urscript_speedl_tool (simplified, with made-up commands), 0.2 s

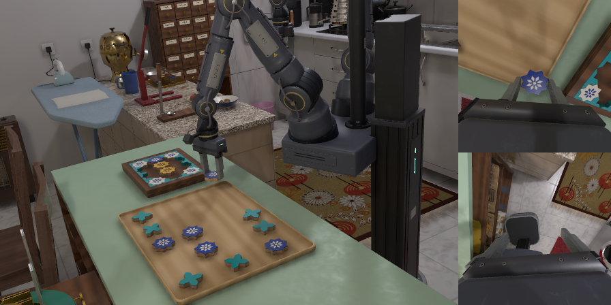R 181 377 1987, 0 100 0, 64 0 77, 110. L -119 620 1420, 0 100 0, -72 1 70, 56. Base. Camera 694, -4 36 93, 99 11 0

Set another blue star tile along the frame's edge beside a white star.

right: speedl(in_tool([0.000, 0.000, 0.000, 0.00, 0.00, 0.00]), a=5)
right: rq_move(0)
left: speedl(in_tool([-0.063, 0.228, -0.001, 0.00, -0.01, -0.04]), a=5)
left: rq_move(134)
set_base([0.000, 0.000, 0.00])
